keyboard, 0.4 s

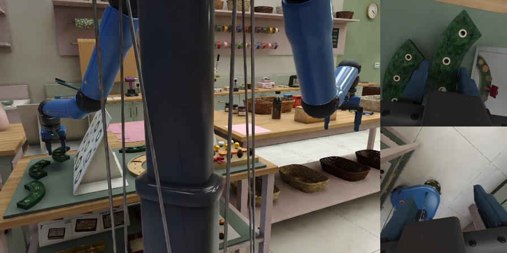R 590 255 1003, 0 100 0, 94 0 -33, 94. L -617 389 1150, -12 94 32, 93 0 36, 48. Base. Camera 466, 0 24 97, 100 1 0

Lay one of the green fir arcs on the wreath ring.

L> d26 r68 s16 i6 e8 l7 x10
